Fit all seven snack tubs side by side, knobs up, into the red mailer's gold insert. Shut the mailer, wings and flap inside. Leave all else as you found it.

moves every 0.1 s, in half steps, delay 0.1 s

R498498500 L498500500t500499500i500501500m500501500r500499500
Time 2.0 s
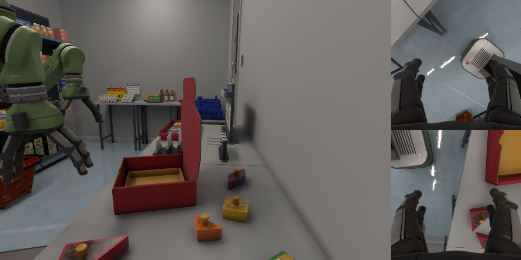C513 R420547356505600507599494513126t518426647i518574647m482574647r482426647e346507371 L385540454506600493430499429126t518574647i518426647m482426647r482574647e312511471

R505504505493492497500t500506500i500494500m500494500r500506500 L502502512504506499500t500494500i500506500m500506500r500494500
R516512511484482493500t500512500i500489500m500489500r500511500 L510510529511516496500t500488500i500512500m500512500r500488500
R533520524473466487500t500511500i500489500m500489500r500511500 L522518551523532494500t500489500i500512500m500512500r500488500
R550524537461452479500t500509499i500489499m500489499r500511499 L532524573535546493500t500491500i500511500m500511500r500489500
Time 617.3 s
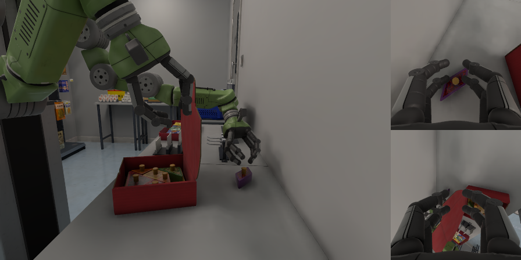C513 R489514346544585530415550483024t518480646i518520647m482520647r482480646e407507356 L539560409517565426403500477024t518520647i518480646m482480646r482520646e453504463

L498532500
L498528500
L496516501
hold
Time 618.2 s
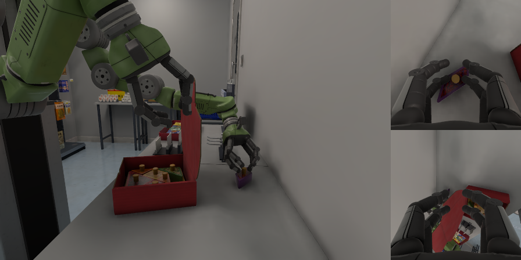C513 R489514346544585530415550483024t518480646i518520647m482520647r482480646e407507356 L539566409517565426403500477023t518519647i518480646m482480646r482520646e454506462

Lt500496500i500504500m500504500r500495500
L498498502t500496500i500504500m500504500r500495500
Lt500495500i500504500m500504500r500495500
Lt500495500i500504500m500499500r500500499
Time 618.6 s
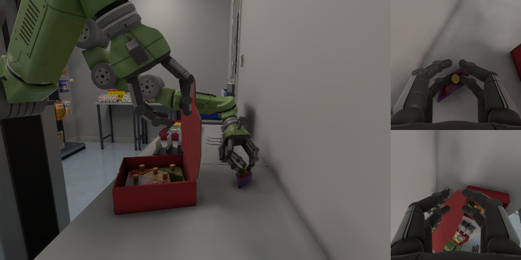C513 R489514346544585530415550483024t518480646i518520647m482520647r482480646e407507356 L539566409517565426403500477011t518512646i518485646m482484647r482515647e454506462

Lt500496500i500504500r500501499
Lt500495500i500504500
Li500504500
Li500504500
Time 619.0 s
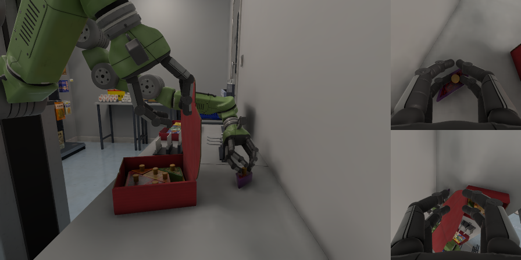C513 R489514346544585530415550483024t518480646i518520647m482520647r482480646e407507356 L539566409517565426403500477000t518506646i518490646m482483647r482515646e454506462

Li500505500
L494490499t500498499i500503499m500503499r500498499
L486474501t500495498i500505497m500506498r500495498
L464466503i500505497
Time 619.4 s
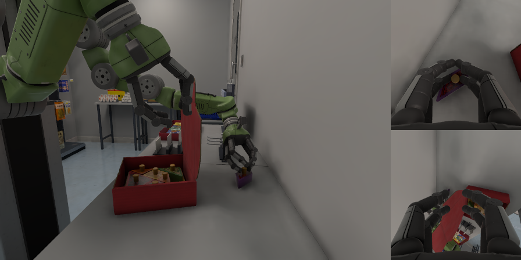C513 R489514346544585530415550483024t518480646i518520647m482520647r482480646e407507356 L539566409517565426403500477000t518505647i518492647m482483647r482515646e453506462

L432472507500498500500r500496499
L410488508
L402504507e406538509
L420520506m500501500
